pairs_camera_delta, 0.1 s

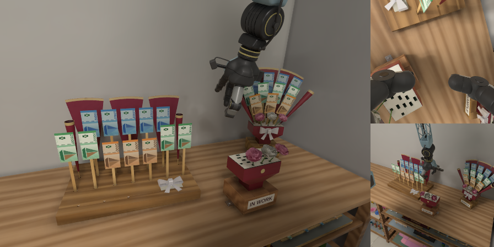R 141 -49 686, -22 81 55, 9 -54 83, 42, tips 0 -34 158, 30 124 157, 0 31 160, -30 123 159. Base. Camera 490, 3 -94 -33

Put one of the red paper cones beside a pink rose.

position x=-19 y=-2 z=+10 rotation rx=-1.4 ry=+3.6 rz=+0.3 grip=-1 thumb thumb_x=+0 thumb_y=+0 thumb_z=+0 index index_x=+0 index_y=+1 index_z=-1 middle middle_x=+0 middle_y=+0 middle_z=+0 ring ring_x=+0 ring_y=+3 ring_z=-2 | base forward=+0 left=+0 turn_left=+0.0
